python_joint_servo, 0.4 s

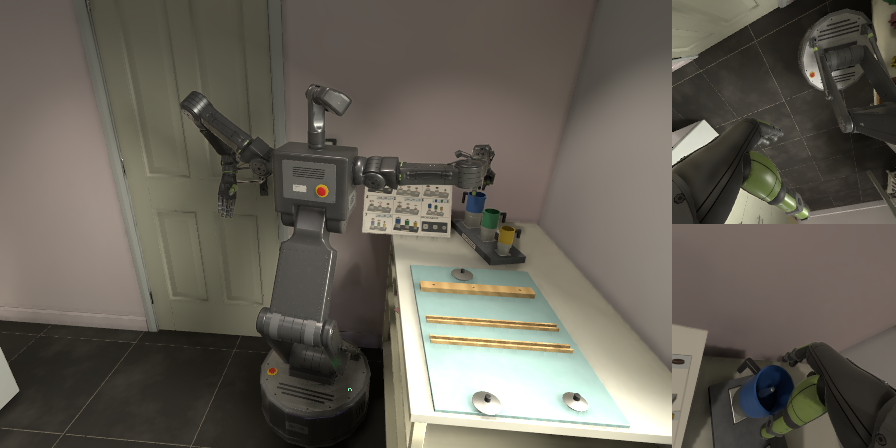R joints 29 95 -28 84 86 -55 15, 436 -619 197, 0 1 -100, 94 -35 0, 94, tips 15 -7 124, 24 101 126, 7 102 125, -10 40 66, -22 40 59. L joints 16 133 -61 138 115 -70 31, 24 379 162, -88 -37 -30, -21 -25 94, 96, tips 15 12 123, 21 -106 124, 4 -106 125, -13 -107 122, -28 -104 102. Torso joints 459. Base. Camera -1320 -438 785, 88 23 -42, 27 -96 2
right.servo_j([0.508, 1.663, -0.491, 1.470, 1.501, -0.965, 0.262])
right.gripper.move(0.094)
right.move_thumb(0.015, -0.007, 0.124)
right.move_index(0.024, 0.101, 0.126)
right.move_middle(0.007, 0.102, 0.125)
right.move_ring(-0.010, 0.040, 0.066)
right.move_little(-0.022, 0.040, 0.059)
left.servo_j([0.274, 2.323, -1.060, 2.412, 2.013, -1.217, 0.548])
left.gripper.move(0.096)
left.move_thumb(0.015, 0.012, 0.123)
left.move_index(0.021, -0.106, 0.124)
left.move_middle(0.004, -0.106, 0.125)
left.move_ring(-0.013, -0.107, 0.122)
left.move_little(-0.028, -0.104, 0.102)
torso.move(0.459)
base.move(0.000, 0.000, 0.000)

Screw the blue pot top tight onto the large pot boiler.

right.servo_j([0.572, 1.575, -0.458, 1.276, 1.791, -1.068, -0.409])
right.move_thumb(0.015, -0.008, 0.124)
right.move_index(0.024, 0.102, 0.126)
right.move_middle(0.006, 0.102, 0.125)
left.servo_j([0.274, 2.323, -1.061, 2.412, 2.013, -1.217, 0.547])
